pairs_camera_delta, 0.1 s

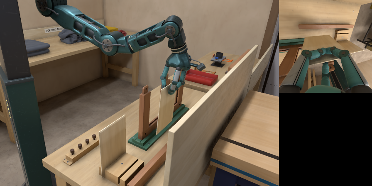R 121 -8 900, -24 95 20, -85 -11 -51, 0, tips 0 -6 151, 5 3 150, -11 7 153. Base. Camera 1422, 3 -90 -43

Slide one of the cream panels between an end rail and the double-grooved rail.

position x=+2 y=-2 z=+2 rotation rx=+0.0 ry=-0.1 rz=-0.4 grip=+36 thumb thumb_x=+0 thumb_y=+26 thumb_z=-19 index index_x=-30 index_y=-17 index_z=-28 middle middle_x=+38 middle_y=-22 middle_z=-34 | base forward=+0 left=+0 turn_left=+0.0
